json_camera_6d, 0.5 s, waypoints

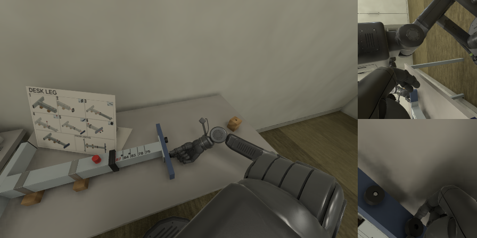R -29 159 580, -95 19 -26, -8 63 78, 14, tips 15 28 124, 15 68 126, 7 44 70, -10 42 62, -22 41 57. L -445 391 161, 14 -4 99, -98 -18 13, 81, tips 15 2 124, 23 -94 125, 6 -95 125, -10 -41 66, -22 -40 59. Base. Head -37 42. Camera 579, 3 -71 -70
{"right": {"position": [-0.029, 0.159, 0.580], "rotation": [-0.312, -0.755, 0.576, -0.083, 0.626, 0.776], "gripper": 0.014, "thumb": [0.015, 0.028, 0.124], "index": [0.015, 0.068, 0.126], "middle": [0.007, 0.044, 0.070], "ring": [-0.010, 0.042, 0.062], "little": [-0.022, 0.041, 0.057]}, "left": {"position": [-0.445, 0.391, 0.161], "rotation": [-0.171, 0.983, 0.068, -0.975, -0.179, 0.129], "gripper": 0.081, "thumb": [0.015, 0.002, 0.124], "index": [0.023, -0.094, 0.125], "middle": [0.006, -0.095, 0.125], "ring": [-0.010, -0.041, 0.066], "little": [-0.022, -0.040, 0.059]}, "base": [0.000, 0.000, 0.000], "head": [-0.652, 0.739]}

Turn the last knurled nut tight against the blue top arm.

{"right": {"position": [-0.028, 0.159, 0.580], "rotation": [-0.313, -0.755, 0.576, -0.085, 0.627, 0.775], "gripper": 0.012, "thumb": [-0.002, 0.029, 0.124], "index": [0.032, 0.065, 0.126], "middle": [0.007, 0.044, 0.070], "ring": [-0.010, 0.042, 0.062], "little": [-0.022, 0.041, 0.057]}, "left": {"position": [-0.445, 0.391, 0.161], "rotation": [-0.171, 0.983, 0.068, -0.975, -0.178, 0.130], "gripper": 0.082, "thumb": [0.015, 0.002, 0.124], "index": [0.023, -0.095, 0.125], "middle": [0.006, -0.096, 0.125], "ring": [-0.010, -0.041, 0.066], "little": [-0.021, -0.040, 0.058]}, "base": [0.000, 0.000, 0.000], "head": [-0.652, 0.739]}
